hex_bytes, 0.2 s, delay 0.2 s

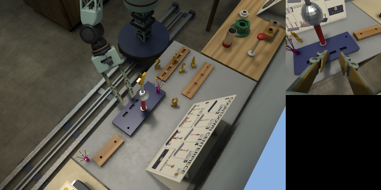R -123 987 545, 38 76 -53, -90 16 -41, 44. Base. Camera 1077, -3 87 48, 100 4 0

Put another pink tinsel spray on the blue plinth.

8C19518706B37AB89BC07800800800
